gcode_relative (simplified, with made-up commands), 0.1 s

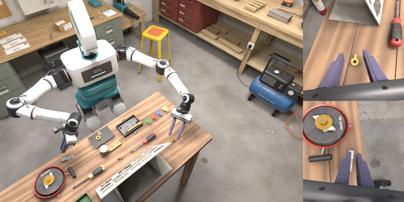R 414 -391 993, -8 -51 -86, -99 14 0, 13. L 686 229 941, 26 -54 -80, -90 -44 0, 48. Base. Camera 1171 -279 2103, -53 36 -77, 56 83 0

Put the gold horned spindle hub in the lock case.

T2 G91 G1 X0.3 Y-0.3 Z-7.5 A0.0 B0.0 C0.5 S47.8
